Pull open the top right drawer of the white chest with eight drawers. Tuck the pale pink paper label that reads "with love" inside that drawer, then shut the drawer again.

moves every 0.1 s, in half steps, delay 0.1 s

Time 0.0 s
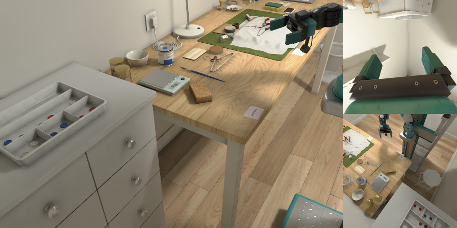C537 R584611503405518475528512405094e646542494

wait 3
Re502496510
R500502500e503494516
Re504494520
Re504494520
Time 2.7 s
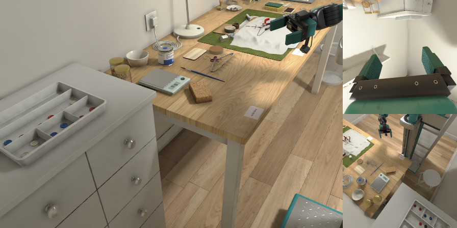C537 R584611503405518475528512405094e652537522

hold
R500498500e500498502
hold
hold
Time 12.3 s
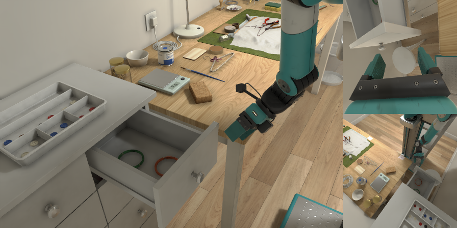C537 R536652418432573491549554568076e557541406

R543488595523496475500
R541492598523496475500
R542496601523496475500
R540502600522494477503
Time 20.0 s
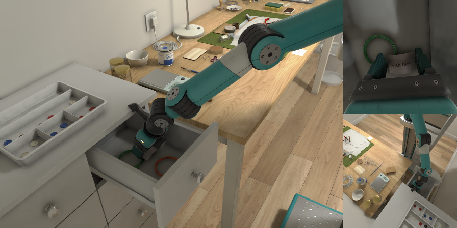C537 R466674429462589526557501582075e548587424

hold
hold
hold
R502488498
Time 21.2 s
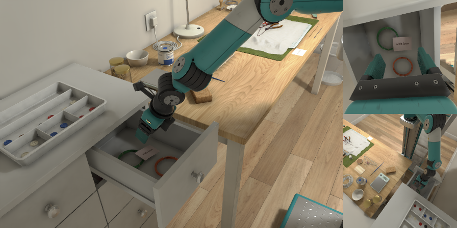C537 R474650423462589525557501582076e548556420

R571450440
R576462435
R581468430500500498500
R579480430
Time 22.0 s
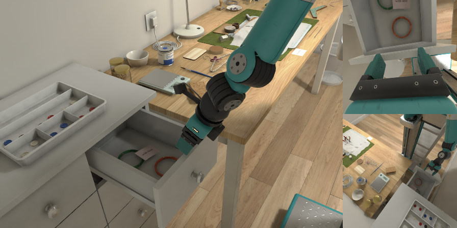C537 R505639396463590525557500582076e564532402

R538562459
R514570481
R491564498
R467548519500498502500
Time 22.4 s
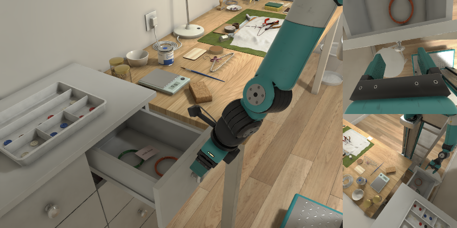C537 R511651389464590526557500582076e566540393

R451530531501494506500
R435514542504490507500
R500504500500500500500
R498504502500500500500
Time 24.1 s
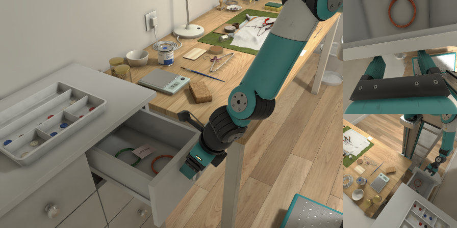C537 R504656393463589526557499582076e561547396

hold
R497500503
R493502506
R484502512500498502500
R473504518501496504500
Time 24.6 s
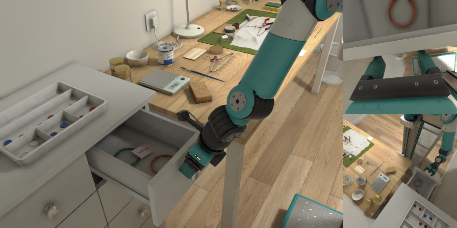C537 R504656394463589526557499582076e561547396

R459504527501492506500
R446506536504488507500
R435506542504486511500
R428506546505486513500
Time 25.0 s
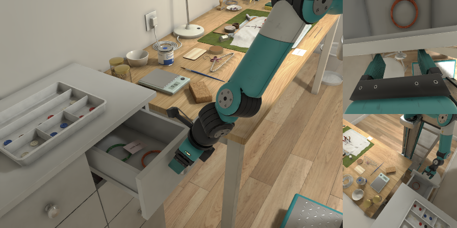C537 R495657400458587526552500586076e558550400

R423504551505486513500
R425502549506484511500
R423502549504484511500
R423500549504484511500
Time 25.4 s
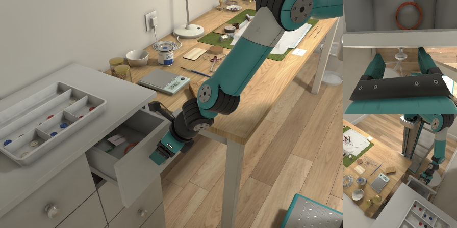C537 R480658410448582525543500590077e553556408

R428500546504488511500
R432500543504490509500
R444500534501492506500
R451500531501494504500
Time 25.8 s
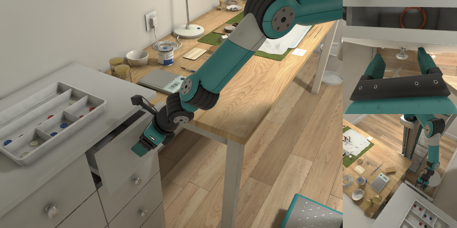C537 R466658419441578522536500593076e549563416

R462500524
R473500518
R481500514
R486500509
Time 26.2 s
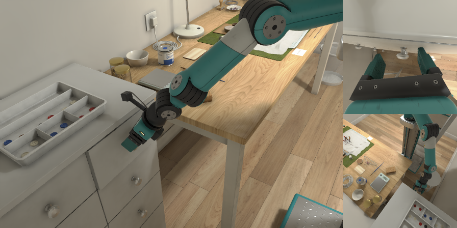C537 R459658424440577522534500594076e547569421

R491502506
R497502503
hold
hold
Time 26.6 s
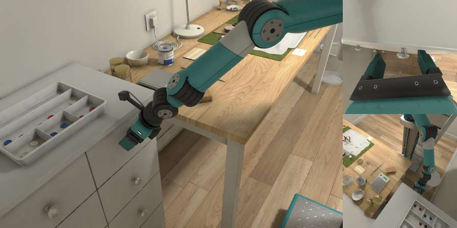C537 R457658425440577521534500594076e547571422

R507498496
R516496490500500500504
R530490479
R542484468500500500506
R555474460
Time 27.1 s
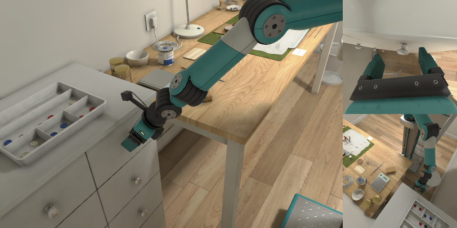C537 R460657423440577521534500594080e547567421

R562468456500500500506
R559468459
R552470464
R536480476
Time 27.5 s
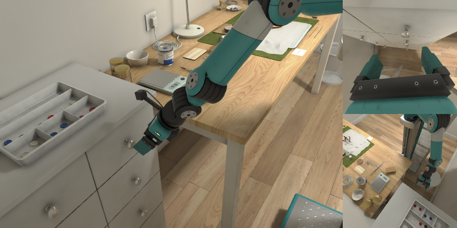C537 R472651414439577521534501594092e551554413

R523486483
R510494492
hold
hold
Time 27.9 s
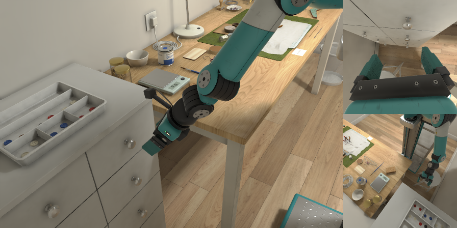C537 R477648410439577521534501594092e553548410

hold
hold
hold
hold
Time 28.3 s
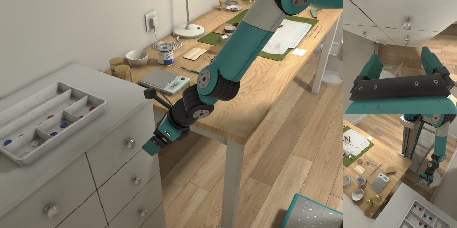C537 R477648411440577521534500594092e553549410

hold
hold
hold
hold
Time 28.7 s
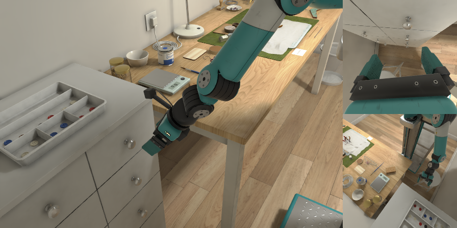C537 R477648411440577521534500594092e553549410

done
